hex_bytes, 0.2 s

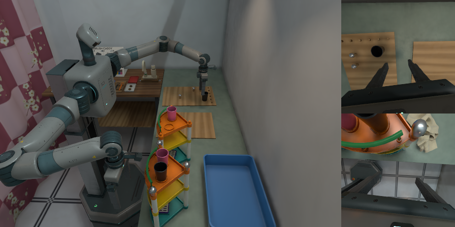R -212 775 546, 0 100 0, -14 0 -99, 128. L 223 880 1512, 0 100 -1, 8 -1 -100, 71. Base. Camera 1031, -1 59 81, 100 2 0

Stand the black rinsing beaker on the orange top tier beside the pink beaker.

80080080080080080000090562B8FD80B7FF7F7711800800800
